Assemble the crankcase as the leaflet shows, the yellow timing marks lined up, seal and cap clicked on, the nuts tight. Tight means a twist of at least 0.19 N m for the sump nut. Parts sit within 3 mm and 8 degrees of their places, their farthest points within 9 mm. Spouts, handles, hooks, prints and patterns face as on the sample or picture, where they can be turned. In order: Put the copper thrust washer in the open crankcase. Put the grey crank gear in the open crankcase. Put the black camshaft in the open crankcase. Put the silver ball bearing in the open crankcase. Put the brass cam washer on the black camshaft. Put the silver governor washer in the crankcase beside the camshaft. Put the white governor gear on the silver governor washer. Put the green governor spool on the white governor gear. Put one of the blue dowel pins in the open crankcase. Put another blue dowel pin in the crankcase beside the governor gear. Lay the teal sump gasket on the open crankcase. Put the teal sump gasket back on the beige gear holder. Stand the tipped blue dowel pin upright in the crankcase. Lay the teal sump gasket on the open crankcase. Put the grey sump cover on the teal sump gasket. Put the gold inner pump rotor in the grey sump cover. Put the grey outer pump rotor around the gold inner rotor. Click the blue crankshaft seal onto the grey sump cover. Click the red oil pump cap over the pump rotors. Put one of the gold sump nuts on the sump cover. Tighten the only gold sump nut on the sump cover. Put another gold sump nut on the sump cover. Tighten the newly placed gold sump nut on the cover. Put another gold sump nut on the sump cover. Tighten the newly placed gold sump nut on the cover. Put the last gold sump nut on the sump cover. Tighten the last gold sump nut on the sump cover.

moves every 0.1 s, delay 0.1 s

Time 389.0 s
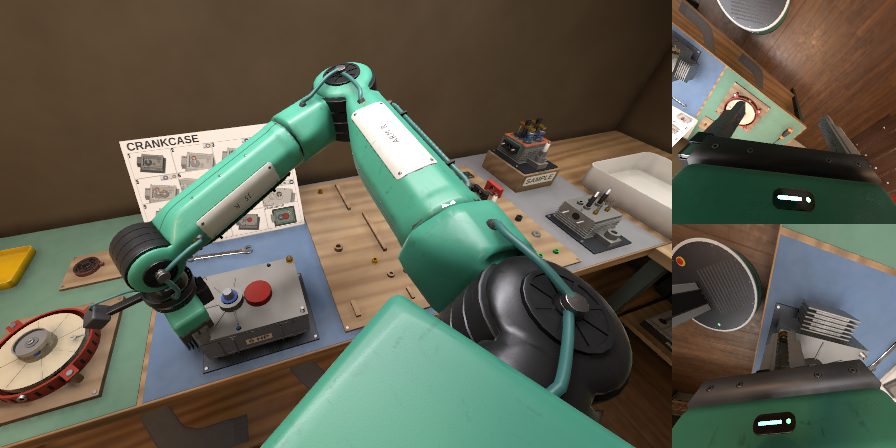C542 R441631320501600501440500580012e508547377 L372548244500600500434500425110e381510152 E451542

R501500500500555500500
R501500500501556501500
R501500500501556501500e498499499
R501500500501556501500
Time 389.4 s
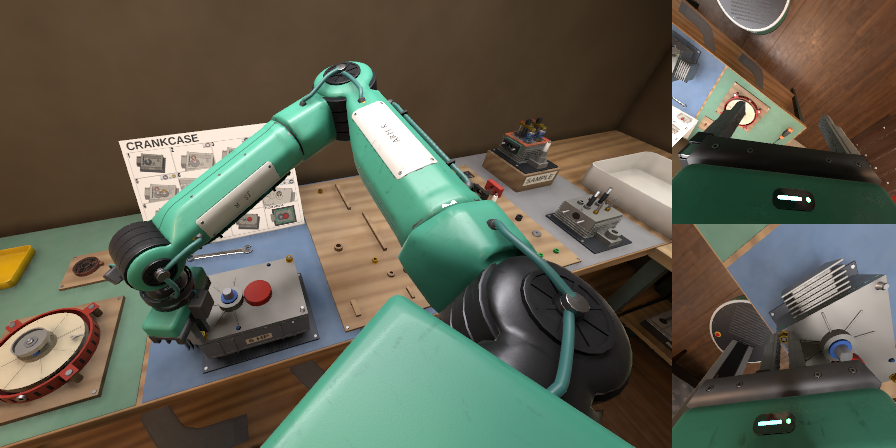C542 R441631320501600501516499599012e508547377 L372548244500600500434500425110e381510152 E451542

R501500500501556500500e498498499
R501500500501556500500
R501500500501555500500
R501500500501556500500e499497500
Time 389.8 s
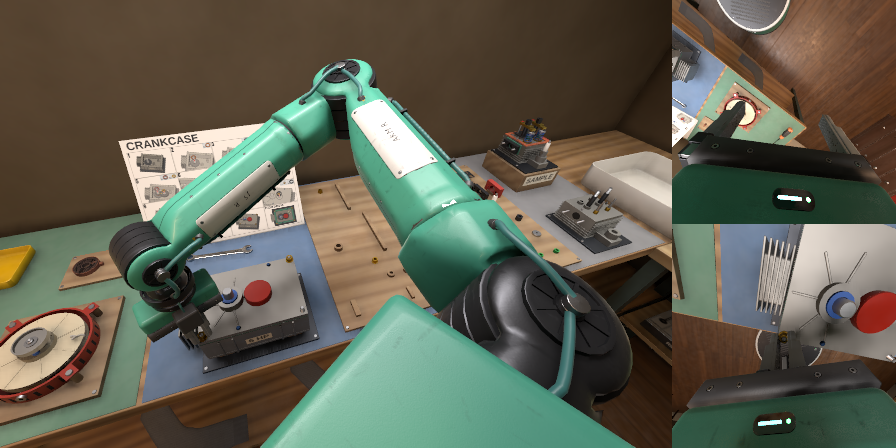C542 R441631320501600501583499556012e507546377 L372548244500600500434500425110e381510152 E451542

R501500500501556500500
R501500500501556500500
R501500500501555501500
R501500500501544501500
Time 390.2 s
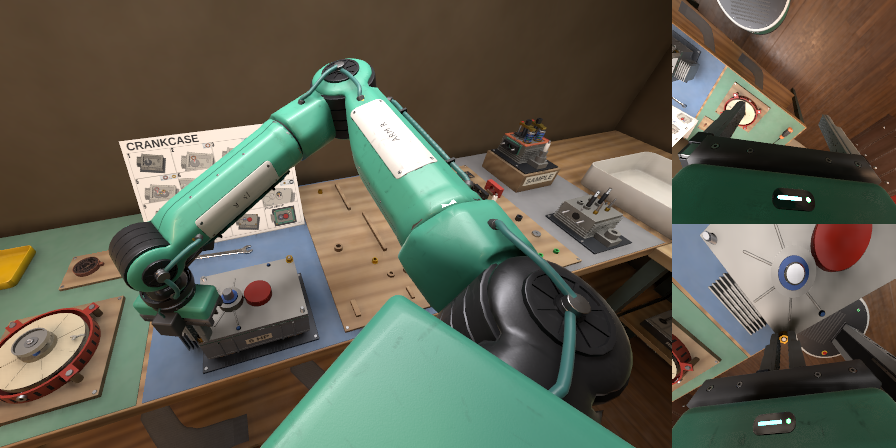C542 R441631320501600501595499470012e507546377 L372548244500600500434500425110e381510152 E451542

R501500500500522500500e498499499
hold
hold
R501500500500500500500
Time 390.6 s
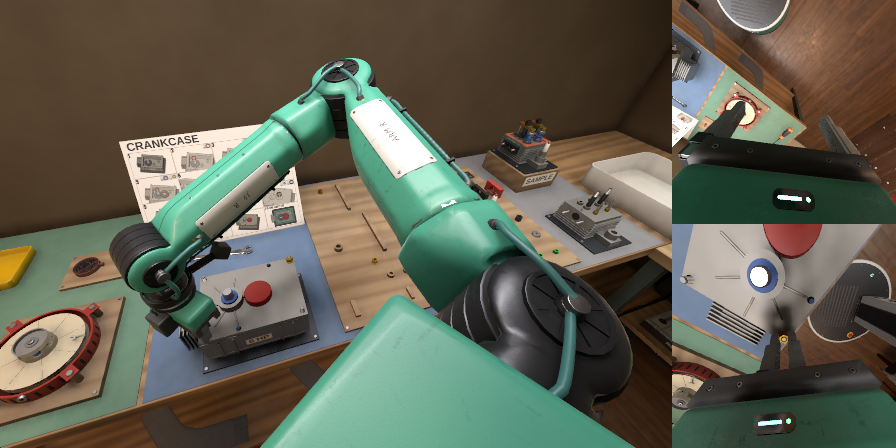C542 R441631320501600501588499452012e507546377 L372548244500600500434500425110e381510152 E451542

hold
hold
R501500500500500500510
hold
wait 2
